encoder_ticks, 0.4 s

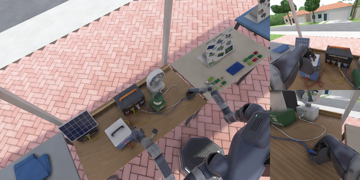R joints 59 19 -39 91 47 -73 -2, 509 -261 15, 5 53 -85, 100 -9 0, 14, tips 15 26 125, 15 67 125, 6 43 74, -10 40 66, -22 39 60. L joints 72 84 -55 92 72 -65 50, 579 363 370, 44 -40 -80, -86 -43 -25, 16, tips 16 -25 125, 15 -69 125, 6 -43 74, -10 -40 66, -21 -39 59. Torso joints 550. Base. Camera 308 483 1426, 42 -27 -87, -71 -69 -13
2717,2266,1609,3085,2586,1214,2021,14,15,26,125,15,67,125,6,43,74,-10,40,66,-22,39,60,2871,3007,1418,3100,2872,1308,2613,16,16,-25,125,15,-69,125,6,-43,74,-10,-40,66,-21,-39,59,550,0,0,2048

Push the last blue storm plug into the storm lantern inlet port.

2716,2264,1608,3080,2584,1218,2018,9,15,32,125,15,63,125,6,43,74,-10,40,66,-21,40,60,2869,3007,1417,3098,2872,1308,2613,16,15,-25,125,15,-69,125,6,-44,73,-10,-40,66,-21,-39,59,550,0,0,2048
